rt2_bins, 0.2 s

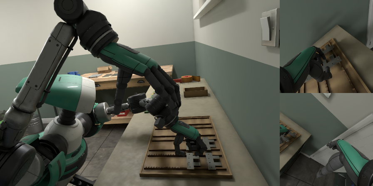R 554 -350 1174, -1 0 -100, 100 0 -1, 96, tips 15 -12 123, 21 106 124, 4 106 125, -13 107 122, -28 104 102. L 642 -72 883, 0 -1 -100, -100 2 0, 16, tips 17 -25 107, 17 -68 107, 6 -43 74, -10 -40 66, -21 -39 60. Base. Camera 628 -729 1304, -20 95 -25, 98 17 -13

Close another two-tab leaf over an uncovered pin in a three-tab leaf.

0 128 128 128 128 128 128 0 128 128 128 128 128 128 128 128 128 128 128 128 128 128 128 127 128 121 128 128 128 213 128 128 128 128 128 128 128 128 128 128 128 128 128 128 128 128 128 128
